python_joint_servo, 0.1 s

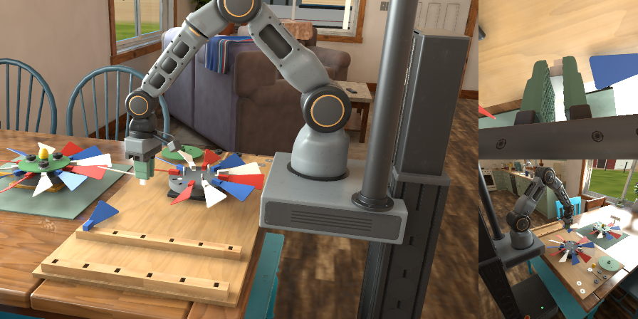R joints -7 36 107 1 37 15, 504 53 889, 0 1 -100, 15 99 1, 13. Torso joints 530. Base. Camera 78 1111 1353, 15 -92 -35, -98 -18 4
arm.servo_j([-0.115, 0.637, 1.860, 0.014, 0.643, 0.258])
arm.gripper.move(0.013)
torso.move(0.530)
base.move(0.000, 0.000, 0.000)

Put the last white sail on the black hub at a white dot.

arm.servo_j([0.025, 0.598, 1.938, 0.000, 0.606, -0.167])
arm.gripper.move(0.000)
